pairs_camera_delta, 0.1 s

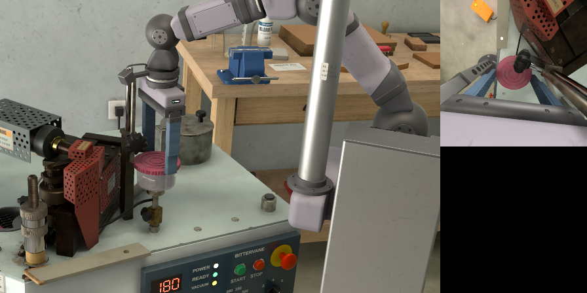R -128 24 1551, -6 91 42, -50 -39 78, 98. Camera 850, 7 -91 -41

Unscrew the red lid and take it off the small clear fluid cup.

position x=+0 y=+0 z=-1 rotation rx=-0.3 ry=-1.4 rz=-0.9 grip=+13
